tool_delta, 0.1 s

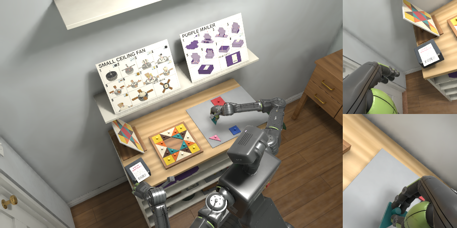R 216 1500 1124, 1 100 -1, -44 1 90, 6, tips 15 36 124, 24 58 126, 6 56 124, -10 41 59, -22 41 53. L -179 1276 508, 1 100 0, 72 -1 -70, 96, tips 15 12 123, 21 -106 124, 4 -106 125, -13 -107 122, -28 -104 102. Base. Camera 2400, -4 79 62, 100 5 0

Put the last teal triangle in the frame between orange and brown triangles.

R567504500500500500494t501506498i499495499m500499499r500500500l500500500 L500500501500500500500 B500500500
